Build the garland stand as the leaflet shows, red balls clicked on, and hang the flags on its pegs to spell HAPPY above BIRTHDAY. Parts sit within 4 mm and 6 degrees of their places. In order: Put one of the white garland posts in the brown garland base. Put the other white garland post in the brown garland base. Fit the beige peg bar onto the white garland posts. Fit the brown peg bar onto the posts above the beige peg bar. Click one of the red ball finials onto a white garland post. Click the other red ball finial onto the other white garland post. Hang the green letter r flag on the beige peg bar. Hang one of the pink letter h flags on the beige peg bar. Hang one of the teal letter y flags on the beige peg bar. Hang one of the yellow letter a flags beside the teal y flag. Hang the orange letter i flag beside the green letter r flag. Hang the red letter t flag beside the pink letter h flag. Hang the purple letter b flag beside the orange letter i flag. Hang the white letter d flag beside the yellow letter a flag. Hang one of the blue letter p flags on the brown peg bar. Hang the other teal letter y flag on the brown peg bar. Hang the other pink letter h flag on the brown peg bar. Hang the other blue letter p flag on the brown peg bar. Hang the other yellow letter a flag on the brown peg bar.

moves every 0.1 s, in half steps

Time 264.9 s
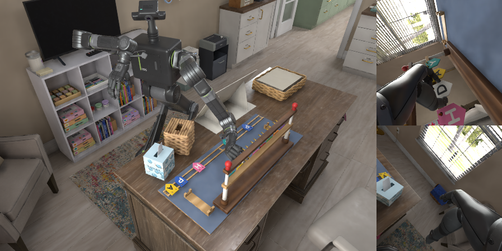C537 R420669540500600501456500410096t515488623i521606624m504606625r487607622l472604602e361628600 L563727477568538437568500573028t515483624i515426626m507455563r490457556l478458551e505645536

Lt501493499r500501502l500501502
Lt501492499i501507499m500500501l500500501
Lt501491499i501508499m500499499r500500499
L500502503t501489499i501510499m500499498r500499498l500499499
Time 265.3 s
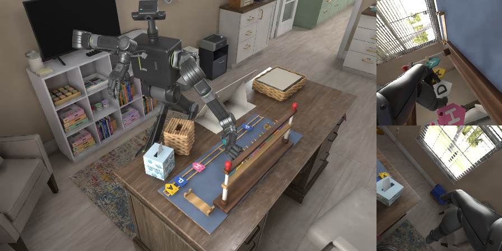C537 R420669540500600501456500410096t515488623i521606624m504606625r487607622l472604602e361628600 L563727477568538437568500573027t515483624i515426626m506455565r490458558l478459553e505645536

Lt501488498i501511498l500499498
L502502504m500500498
Lt501492499i502509498r499499499
Lt500496500i501506499m500501500
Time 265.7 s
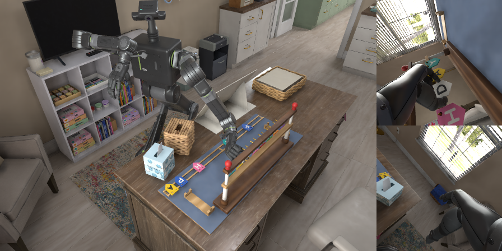C537 R420669540500600501456500410096t515488623i521606624m504606625r487607622l472604602e361628600 L564727477568538437568500573027t515482624i515426625m507455563r490457556l478458551e505646536

L501500501t501495499m500500502r500501501l501501501
Lt501493499i501507499m500500502
Lt501492499i501508499m500500501
Lt501491499i501510499m500500499r500499499
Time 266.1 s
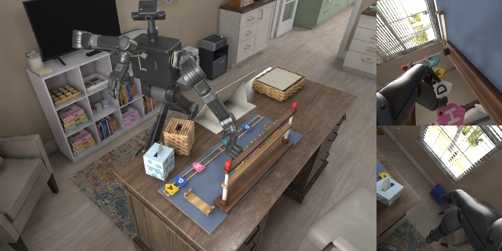C537 R420669540500600501456500410096t515488623i521606624m504606625r487607622l472604602e361628600 L564727477568538437568500573027t515482624i515426625m506455565r490458558l479459552e505646536

Lt501489499i501511498l500499499
Li501512498
Lm500500499
Lt501489498
L501502499t501492499i501508499r500500499
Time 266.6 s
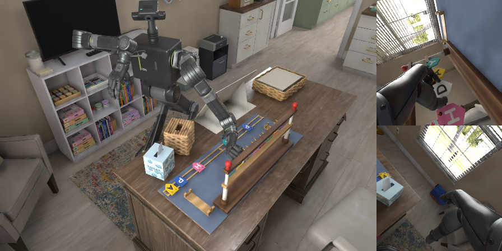C537 R420669540500600501456500410096t515488623i521606624m504606625r487607622l472604602e361628600 L564727477568538437568500573027t515482624i515426626m507455563r490457557l478458551e505646536

L507504493499500501500t501495499i500505499r499500500
L510506493m500500502r500501501l500501501
L510506493i501506499r500501502l501501502
Lt501493499i501508499
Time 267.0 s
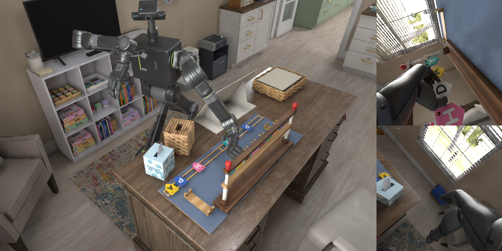C537 R420668540500600501456500410096t515488623i521606624m504606625r487607622l472604602e361628600 L566728475568538437568500574027t515483624i515425625m507455565r490458557l478459552e507647536

Lt501492499i501509499
L500502503t501491499i501510499m500500499r500499499l500499499
Lt502490499i502511498r500499498
Lt502488499i502512498m500500498l500499498
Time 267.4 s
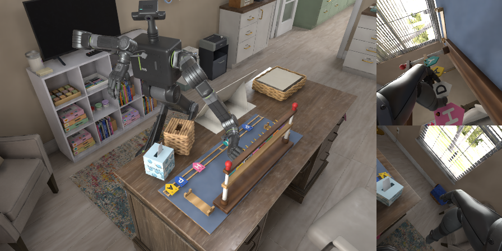C537 R420669540500600501456500410096t515488623i521606624m504606625r487607622l472604602e361628600 L566728475568538437568500573027t514482624i515426626m507455564r490457557l478458552e507647536

L499500501
hold
L500500500503502506500
L500498500509502511500
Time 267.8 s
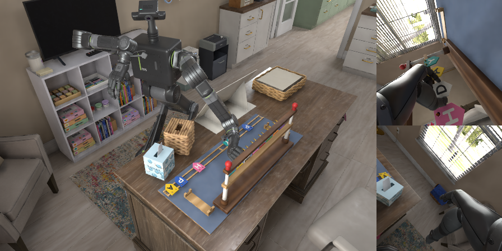C537 R420669540500600501456500410096t515488623i521606624m504606625r487607622l472604602e361628600 L566728474567539437568501573027t514482624i515426625m507455563r490457556l478458551e507647536

L501498501512500514500
L501498501513500512500t502492499i501508499r500499499
L501498501513500512500t501495499i500505499m500500501r499500500
L501498501512500514500m500500502r500501501l500501502
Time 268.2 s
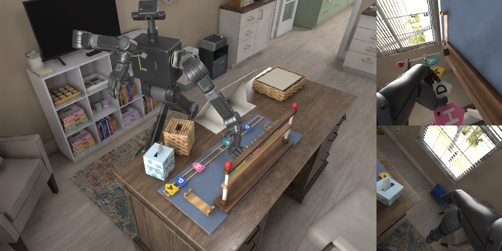C537 R420669540500600501456500410096t515488623i521606624m504606625r487607622l472604602e361628600 L566728474563551441568500573027t515483624i515426625m507455563r490457556l478458551e509642537

L501500501509500511500r500501502
Lt502493499i501507499m500500502
Lt502492499i502509499m500500501
Lt502491499i502510499m500500499r500499499l501500499
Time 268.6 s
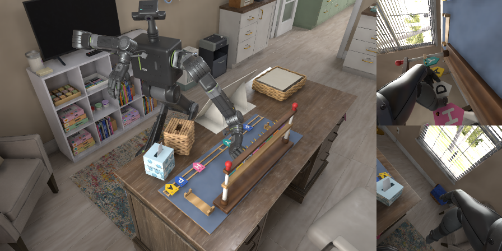C537 R420669540500600501456500410096t515488623i521606624m504606625r487607622l472604602e361628600 L566728474560556443568501573027t515482624i515426625m507455566r490458558l478459553e511641538

Lt501490499i501511499m500500498
Lt501488498i501512498r500499498l500499499
Lt501490499i501510498
Lt501496499i501504499r499500500
Lt500501500i500499500m500500501r500500501l500501501
Lt500501500i500499500
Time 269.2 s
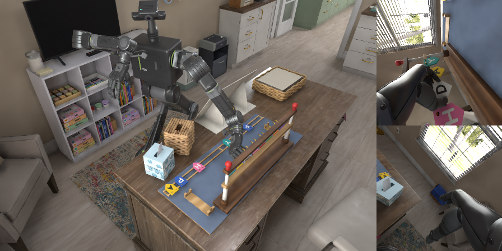C537 R420669540500600501456500410096t515488623i521606624m504606625r487607622l472604602e361628600 L566728474560556443568501573028t515483624i515425625m507455564r490457557l478458552e511641538

Lt500502500i500498500
Lt500502500i500498500
hold
Li500498500m500500502r500501502l501500501
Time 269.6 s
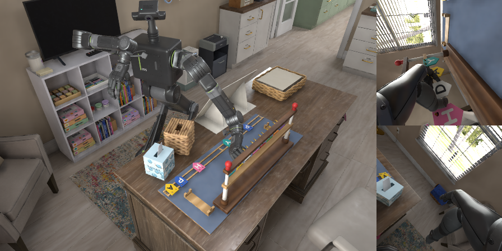C537 R420669540500600501456500410096t515488623i521606624m504606625r487607622l472604602e361628600 L566728474560556443568500573031t515485624i515423625m507455565r490457557l478459552e511641538

L497500503t500499500m500501505
L488498513m500501507r500503504l501502503e496484504
L474498531m500500506r500501503l501502504e489476506
L475500559507500507500m500500504e495466512
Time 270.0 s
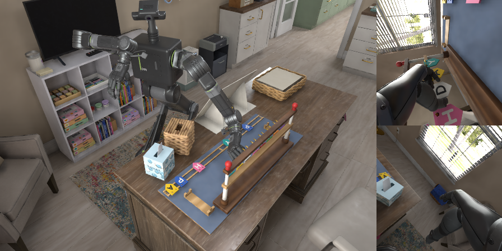C537 R421668540500600501456500410096t515488623i521606624m504606625r487607622l472604602e361628600 L564728477560556443568501573031t515484624i515421625m507456571r490459561l479461555e510639538

L491508587513500515500r500500502e513460518
L513514607521500522500m500500502r500500502l500500502e539462522
L530520615527500527500r500500502
L539522620528500531500r500500502l500500502
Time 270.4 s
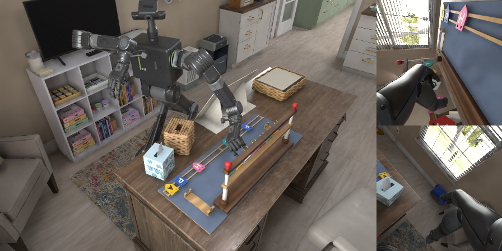C537 R420668540500600501456500410096t515488623i521606624m504606625r487607622l472604602e361628600 L564730494553568450568500573031t515484624i515421625m506456574r490459563l479461558e516633542

L540524622528500531500r500500502
L540524622530500530500
L539524620530500530500r500501501
L539524620531500531500
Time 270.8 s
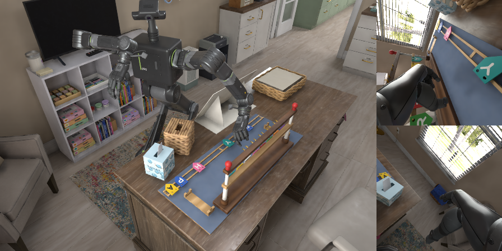C537 R420668540500600501456500410096t515488623i521606624m504606625r487607622l472604602e361628600 L573736522534588468569500573031t515484624i515421625m506456574r490459566l479461559e529634546

L540524622530500533500
L540526619528500531500
L540526619530500530500
L539524615528500529500
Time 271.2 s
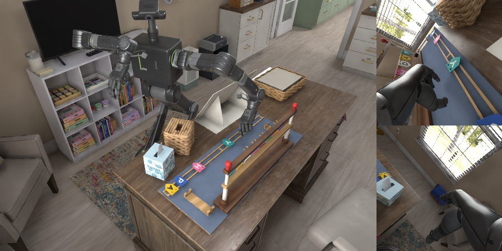C537 R421668540500600501456500410096t515488623i521606624m504606625r487607622l472604602e361628600 L581741548512599488569500573031t515484624i515421625m506456574r490460566l479461559e543642551

L536524612527500527500
L531522596522500523500
L524518574519500518500
L516512553515500514500
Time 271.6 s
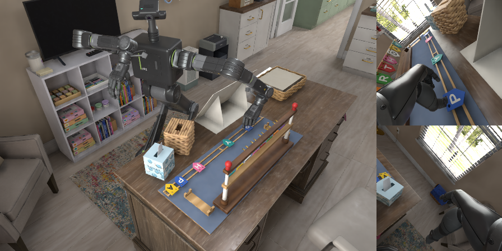C537 R421668540500600500456500410096t515488623i521606624m504606625r487607622l472604602e361628601 L587745569495600504569500573031t515484624i515421625m506456574r490460566l479461559e555652558

L512510541512500511500
L505506524
L502504510501500501500
hold
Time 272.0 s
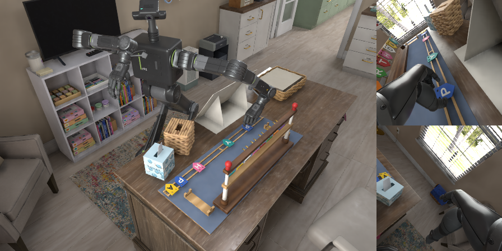C537 R421668540500600500456500410096t515488623i521606624m504606625r487607622l472604602e361628601 L589747575490599509569500573031t515484624i515421625m506456574r490460566l479461559e559655561

hold
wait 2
L497502497
hold
L497502497
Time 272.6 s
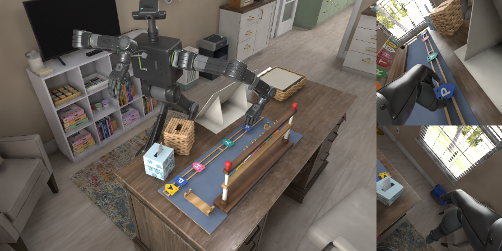C537 R421668540500600500456500410096t515488623i521606624m504606625r487607622l472604602e361628600 L589747575490599510569500573031t515484624i515421625m506456574r490460566l479461559e559655561

hold
hold
hold
L499512501
L499524501
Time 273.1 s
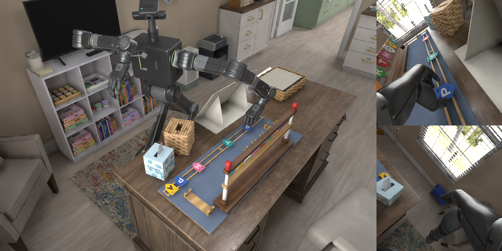C537 R421668540500600500456500410096t515488623i521606624m504606625r487607622l472604602e361628601 L589747574490599510569500573031t515484624i515421625m506456574r490460566l479461559e559655561

L499530501
L499526499
L500522500
L497518500
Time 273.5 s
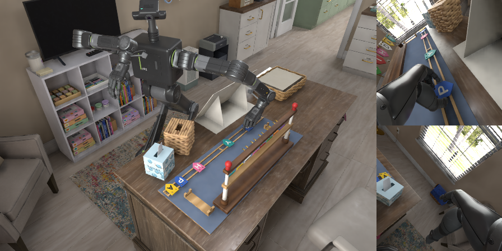C537 R421668540500600500456500410096t515488623i521606624m504606625r487607622l472604602e361628600 L589753574490599509569500573031t515484624i515421625m506456574r490460566l479461559e561657564

hold
L497504500
hold
hold
Lt500495500i500505500
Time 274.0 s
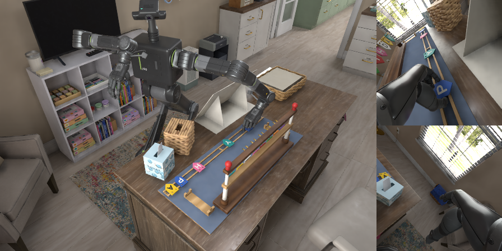C537 R421668540500600500456500410096t515488623i521606624m504606625r487607622l472604602e361628601 L588754574490599509569500573030t515484624i515422625m506456574r490460566l479461559e562657564

hold
Li500505500
Lt501498500i501503500
Lt501494499i501508499m500500498r500499498l500499499
Lt501489498i502512498m500500497r500500497l501500497
L499490499m500500497r500500497l501500497
L499470499t500488498i501512498m500500497r500500497l501500497
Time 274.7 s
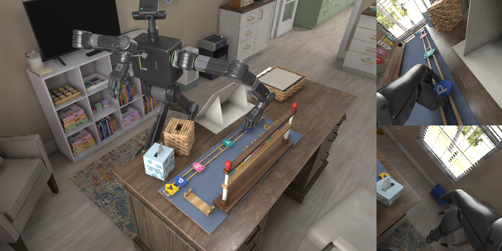C537 R421668540500600500456500410096t515488623i521606624m504606625r487607622l472604602e361628600 L589753574490599509569500573026t515481624i516425625m507456572r490460563l479461557e561657564

L495448482493502493500m500500497r500500497
L490434452484500482500m500500497r500500497l500500498
L483430424475500471500m500500497r500500497l500500498
L479434405467500465500
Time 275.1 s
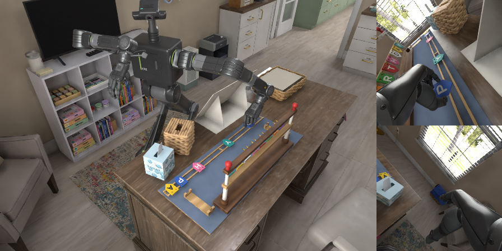C537 R421668540500600500456500410096t515488623i521606624m504606625r487607622l472604602e361628601 L587741565501600499569500573026t515481624i515425625m507456568r491460560l479461554e552648556

L477438395462500462500t501488498m500500497r500499497l500499498
L479442393462500462500
L479442393463500460500m500500497
L477444392463500460500m500499498r499499499l500499499
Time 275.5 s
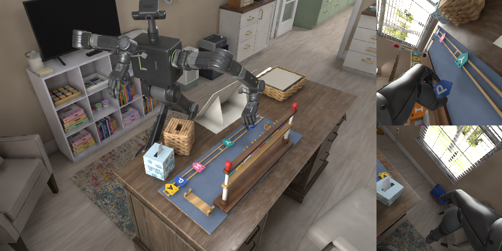C537 R421668540500600501456500410096t515488623i521606624m504606625r487607622l472604602e361628600 L584727541529592473569500573026t515481624i515425625m507456565r491459557l479460552e536634549

L477444392462500459500
L479444390462500459500e430462490
L480446395463500460500m500500499r500498499l500499499
L480448397463502463500
